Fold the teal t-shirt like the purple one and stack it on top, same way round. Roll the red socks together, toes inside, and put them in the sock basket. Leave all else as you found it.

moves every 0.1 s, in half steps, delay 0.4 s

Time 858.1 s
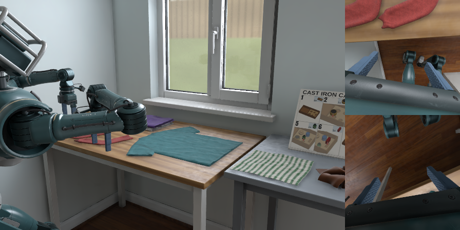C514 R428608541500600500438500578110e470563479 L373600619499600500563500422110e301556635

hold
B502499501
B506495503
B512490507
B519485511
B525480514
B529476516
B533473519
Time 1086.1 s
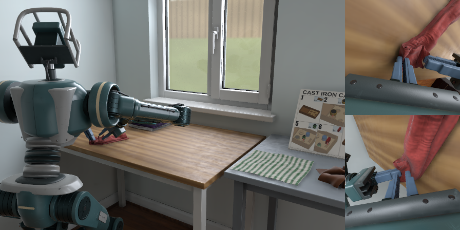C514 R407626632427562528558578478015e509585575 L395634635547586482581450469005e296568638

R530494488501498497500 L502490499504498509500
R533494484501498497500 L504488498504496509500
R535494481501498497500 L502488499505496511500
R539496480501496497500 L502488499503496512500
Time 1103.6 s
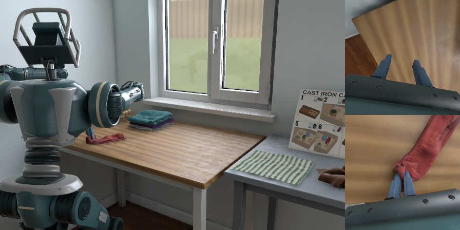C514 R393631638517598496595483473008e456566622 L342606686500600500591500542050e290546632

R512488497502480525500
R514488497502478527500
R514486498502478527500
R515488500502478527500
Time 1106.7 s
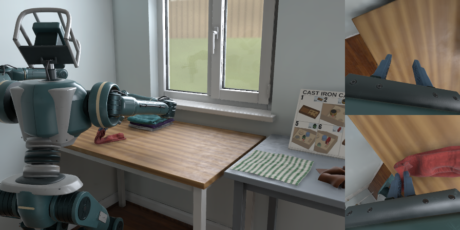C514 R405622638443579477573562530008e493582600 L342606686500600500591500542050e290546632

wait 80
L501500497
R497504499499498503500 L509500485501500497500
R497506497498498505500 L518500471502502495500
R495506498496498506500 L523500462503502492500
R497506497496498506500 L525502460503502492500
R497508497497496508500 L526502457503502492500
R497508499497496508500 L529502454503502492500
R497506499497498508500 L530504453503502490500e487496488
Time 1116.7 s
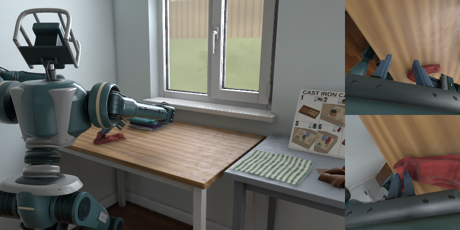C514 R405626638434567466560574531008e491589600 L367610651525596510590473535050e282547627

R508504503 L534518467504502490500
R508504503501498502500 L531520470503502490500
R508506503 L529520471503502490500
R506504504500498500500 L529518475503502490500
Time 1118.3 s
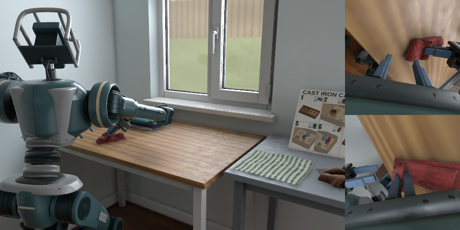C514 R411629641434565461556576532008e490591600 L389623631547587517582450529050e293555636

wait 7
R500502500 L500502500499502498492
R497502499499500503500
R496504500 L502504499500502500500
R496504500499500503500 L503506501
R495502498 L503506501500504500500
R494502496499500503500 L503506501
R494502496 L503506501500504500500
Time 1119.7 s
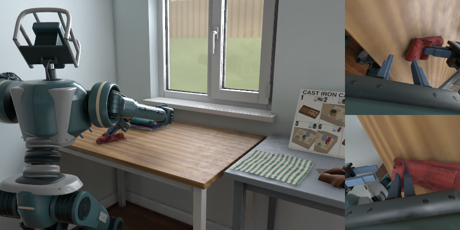C514 R411629641434564461556577532008e490591600 L389623631548586516582449528042e292555636

R492500497 L503506501
R492500497 L501506502500504500500
R492502497 L501506502
R491502495 L503506501500502500500
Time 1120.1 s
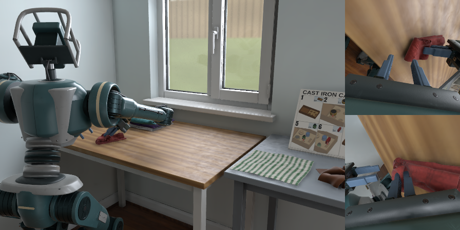C514 R409630640433563461554578531008e489592600 L390625631548586515582449526042e293556636

R491500495501502502500 L503506501500504500500
R492500497 L501504502
R492500497 L501504502500502500500
R490500497500500500500 L502506499500502500500
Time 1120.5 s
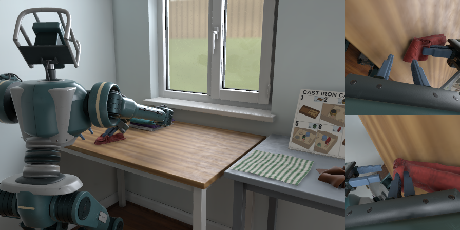C514 R408630640433563461554578531008e489592600 L390626631549586514583450524042e293557636

R493500499 L502504499500502500500
R496498500
hold
R500500500
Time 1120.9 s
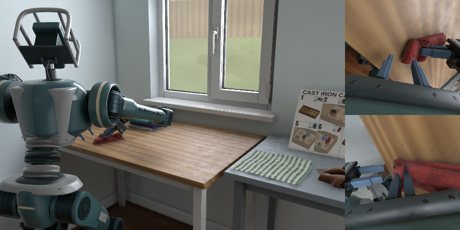C514 R406630639432563462554578531008e489593600 L391627632549586513584450522042e293557637

hold
hold
hold
hold
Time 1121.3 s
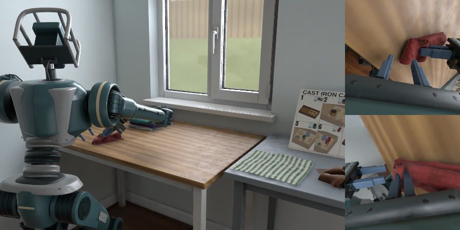C514 R405630639432563462554578531008e488593600 L391627631549586512584450521042e294558637

hold
L507496497500502500466
L515494494500506500500
L519492494500506500500
L521494494500506500500e523488508
L519496494500508500500
L517498493500508500500
L512502497500508500500
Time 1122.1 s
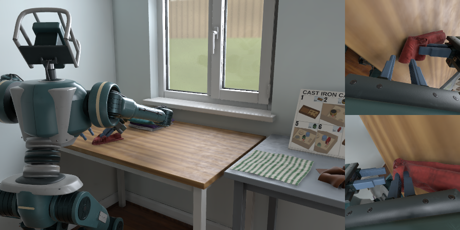C514 R405630639432563462554578531008e489593600 L392627631549586511584450520029e295557637

L508508499500508500500
L504516500500506500500
L503522501500506500500
L503520501
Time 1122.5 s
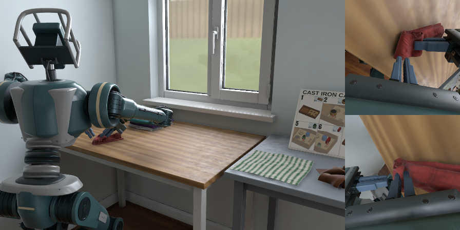C514 R405630639432563462554578531008e489593600 L397626630550586509585450515006e299555639

L502516499500502500500
L500512500
L500508500
L500504500
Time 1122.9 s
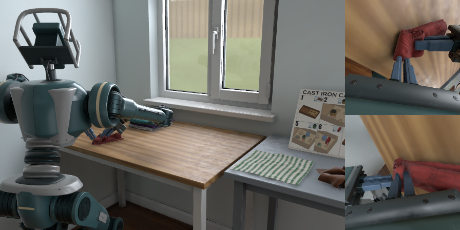C514 R405630639432563462555578531008e489593600 L398629629550586506586450510006e301557639

hold
hold
hold
hold
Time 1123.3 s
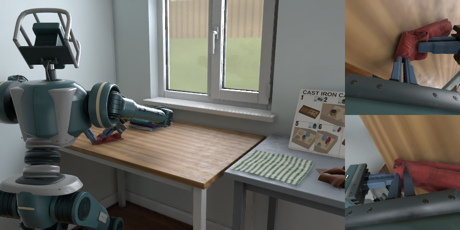C514 R405630639432563462555578531008e489593600 L398632630550586506586450510006e301559640

L500502500498502501500
L502504499
L502506499
L500508500
L500508500
L500506500
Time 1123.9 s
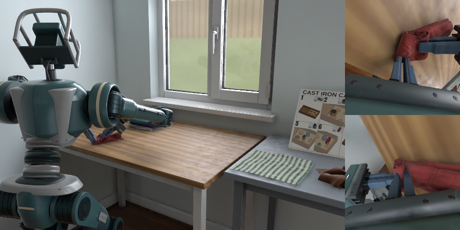C514 R405630639432563462554578531008e489593600 L398632629550587505586450510006e301559640

hold
hold
hold
R497500499
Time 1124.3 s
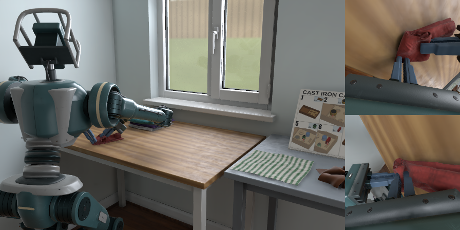C514 R405630639432563462554578531008e489593600 L398633629550587505586450509006e302560640

R495500498
R495500498502500499500
R495500498501502497500
R492498497
R492500497
R492500497
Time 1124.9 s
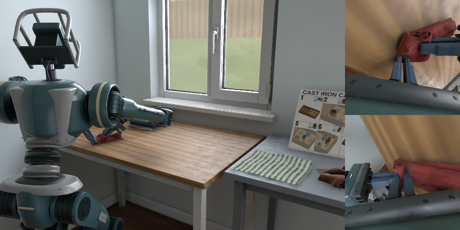C514 R405630638432563462555578531008e488593600 L398634629550587505586450509006e302561640

R492500497502500499500
R492500497
R492500497501502497500
R492500497
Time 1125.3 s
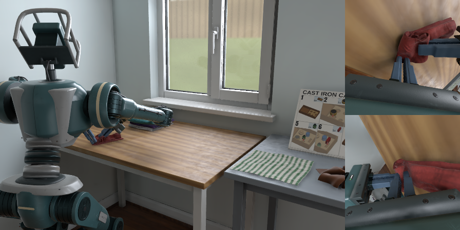C514 R403630638433564463556577531008e488593601 L398634629550587505586450509006e302561640

R492500497
R493500499
R495500498500500500500
hold
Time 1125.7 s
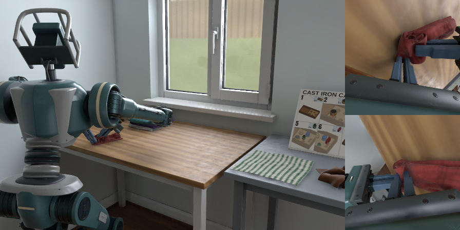C514 R401630637433565464558576531008e488592601 L398634629550587505586450509006e302561640

hold
hold
R500502500
R500506500
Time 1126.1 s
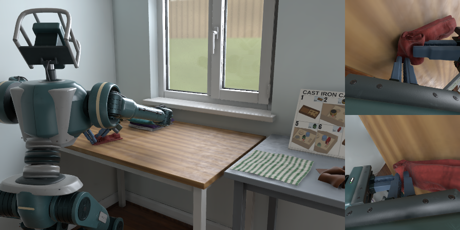C514 R400630637434566464558576531008e488592601 L398634629550587505586450509006e302561640

R500510500
R498510501
R498508501
R500508500
L498496501
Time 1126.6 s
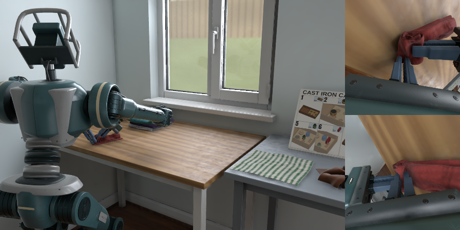C514 R400631637433566464558576531008e488593601 L398634629550587505586450509006e302561640

L496492500
L495488498
L493486499
L491486499
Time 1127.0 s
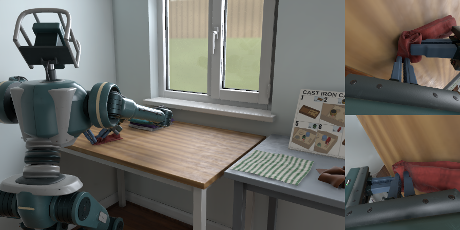C514 R400632637433565464558576531008e488593601 L398634629550587504586450509006e302561640

L490486502500498500500
L488484507501496502500e489482494
L485486511503496501528e488482492
L482490509502494499500
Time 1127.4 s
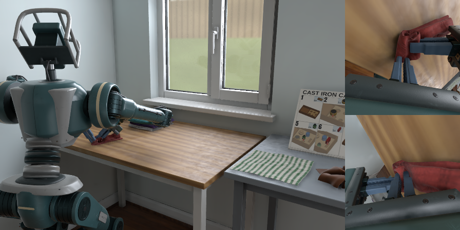C514 R400632637433565464558576531008e488593601 L397631629550587505586450509006e300559639

L482496509500494500500
L485500511500494500500
L485502511
L486504508500496500500
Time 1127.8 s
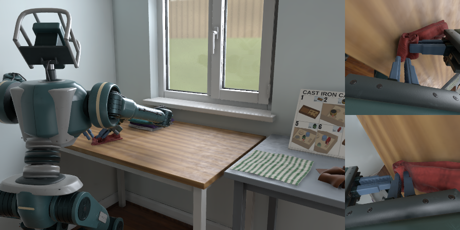C514 R400632637433565464558576531008e488593601 L394628631549587507586450511015e297556638

L490504508
L495502504
hold
hold
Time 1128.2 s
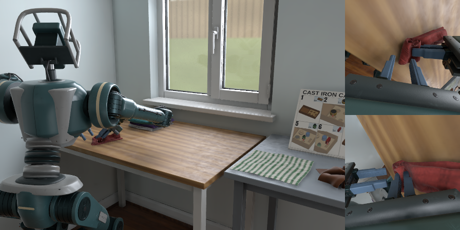C514 R400632637433565464558576531008e488593601 L390628633549587509585450514034e293556636

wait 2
L501508497498492501500
L504516494498486501496
L506518493500490500500
L507518495500496500496
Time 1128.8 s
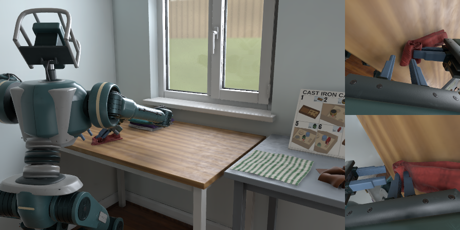C514 R400632637433565464558576531008e488593601 L389628633549587509585450515034e292556635

L506516498
L507510501500500500496
L507506501
L507504501500500500496
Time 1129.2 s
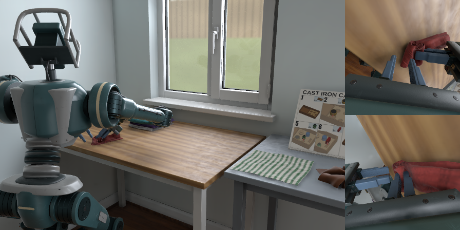C514 R400632637433565464558576531008e488593601 L390631632548587512584450521030e293559637

L508502503
L508502503500500500496
L507502501
L507502501500500500496
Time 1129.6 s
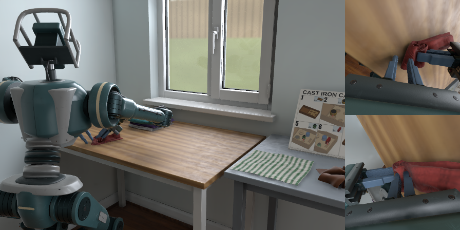C514 R400632637433565464558576531008e488593601 L391633632548587512584451522023e295561638

L507502501
L508502503499500498489e510496503
L508502503
L505502502
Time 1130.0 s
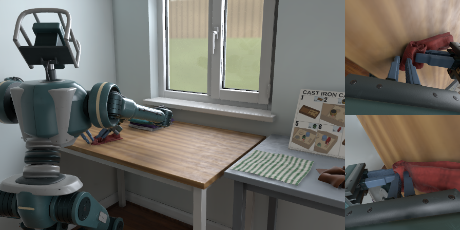C514 R400632637433565464558576531008e488593601 L393634633548587512584451522015e297561638

L503502501
hold
hold
hold
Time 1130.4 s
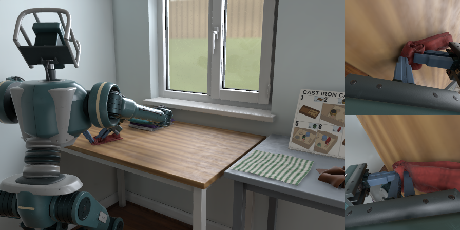C514 R400632637433565464558576531008e488593601 L395634633548587512584450522000e299561639

hold
L494490496501498502500
L488480492500496504514
L486478486500496506500
L489478483500496504528
L496482484500494504500
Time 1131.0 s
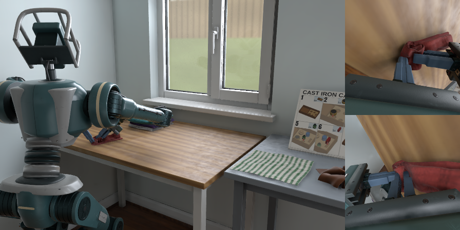C514 R400632637433565464558576531008e488593601 L395634633549587512584450522000e299561639

L502490484498492505520
L507498486498490505500
L510504492498490505500
L507514497497494503500
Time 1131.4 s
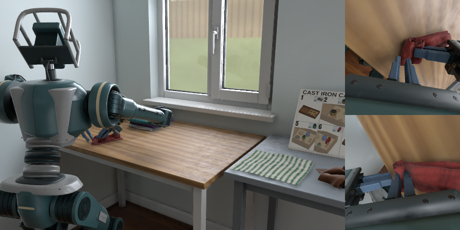C514 R400632637433565464558576531008e488593601 L392629630545588514585453524016e298558639

L505520502499496503500
L503520503
L503516501
L500510500
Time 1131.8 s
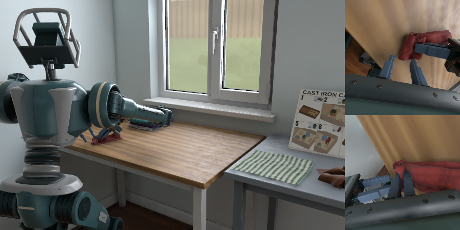C514 R400632637433565464558576531008e487593601 L394628628541590516585456531036e303557640

hold
hold
L501504502498498505495
L503506501495498509490e521488504
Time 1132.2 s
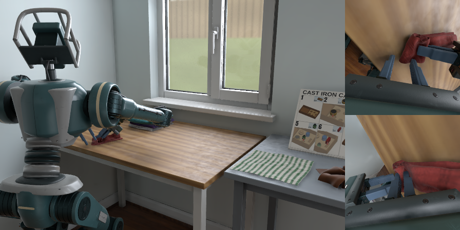C514 R400632637433565464558576531008e487593601 L395632628539591516585458533036e305560641

L505504502
L503502501498500501495
L501502502
L502502504501500497495
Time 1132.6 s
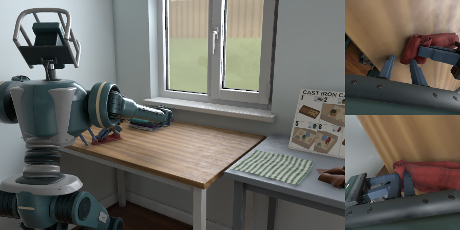C514 R400632637433565464558576531008e487593601 L394633628538591515585459533034e306560641

L503504503503500497500
L503504501503500497494
L504502500502500495500
L504500500501500493495
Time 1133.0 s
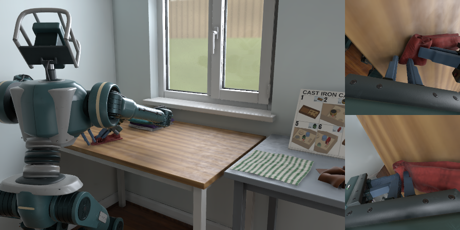C514 R400632637433565464558576531008e487593601 L395634628536592514586461534021e308559642

L505502502502500495495
L503502503501500497500
L503502501501500497500
hold
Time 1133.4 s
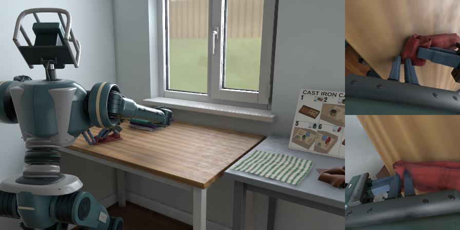C514 R400632637433565464558576531008e488593601 L396634629539591516584458533010e307560642

hold
hold
hold
hold
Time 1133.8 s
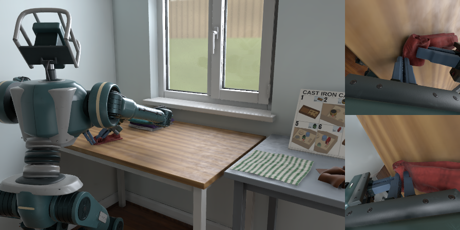C514 R400632637433565464558576531008e488593601 L397635629542589517583455533003e306561642

R501500502
R503498503502500499508
R506494504
R507490506500500500520
R509490507
R511492506
R514490507
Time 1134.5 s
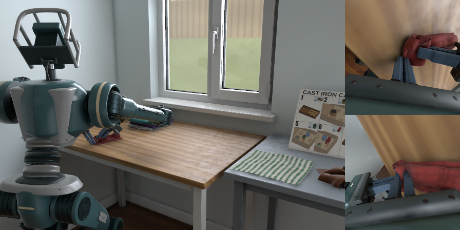C514 R401631637434566464558575531014e488593601 L397635629542589517583455533003e306562642

R517488510
R518486517502500499500
R518482518501500497500
R518482517503500497500
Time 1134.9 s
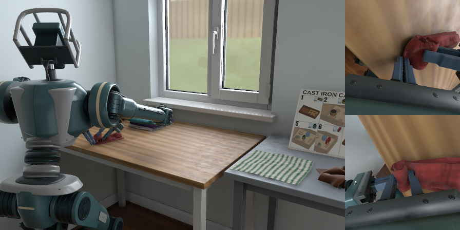C514 R403629638434566464558575531028e488592601 L397635629542589517583455533003e306562642

R518484512503500497500
R516486508502500495500
R515488505
R513490501507500497500
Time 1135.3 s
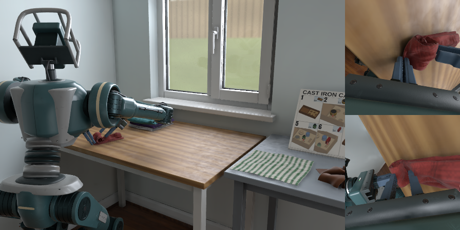C514 R407626642434567465559575532028e489590601 L397635629542589517583455533003e306562642

R510490498512502497500
R506494498
R502498499502502499500
hold
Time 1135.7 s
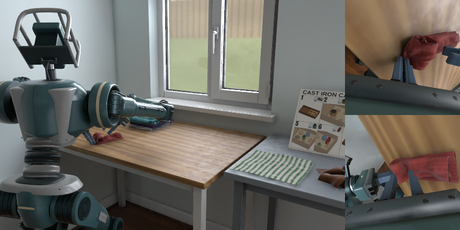C514 R411623643436570467561571534028e491587601 L397635629542589517583455533003e306562642

hold
hold
R509498501500504500500
R515496500498508501500
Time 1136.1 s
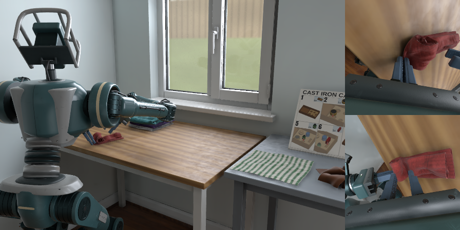C514 R411622643437572471562570536028e492586600 L397635629542589517583455533003e306562642

R520496501499512503500
R522494500499512503500
R522494500498514501500
R524494501496514502500
R526494500497514503500
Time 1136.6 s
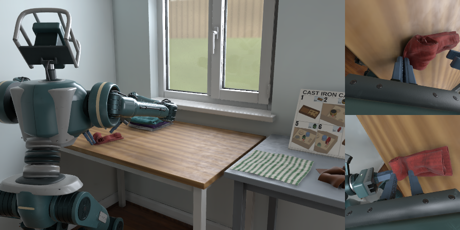C514 R413621643436571472563570533028e494586598 L397635629542589517583455533003e306562642

R526494500499516503500
R528494499498516501500e525488470 L501496502498500501500
R530494499496516502500 L503492501499498503500
R532494498497518503500 L503490503499498503500
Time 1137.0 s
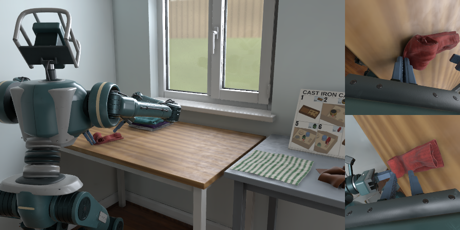C514 R418620643432570478565571526028e498585593 L397635629542589517583455533003e306562642

R533496495497518503500 L503490503499498503500
R533498495496518502500 L504490505499498503500
R535498496499520503500 L506490504499498503500
R538498493500522504500 L506490504498498505500
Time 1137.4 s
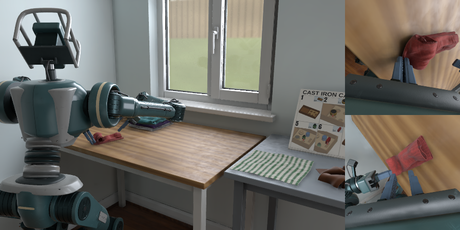C514 R424619643429569486567573516028e503583587 L397634629541590517583456534003e307561642

R540500492500522504500 L509488505498498505500
R544502491502522504500 L509488505498496505500
R547502489502522504500 L507490508497494508500
R551500488502524504500 L509490507496494510500
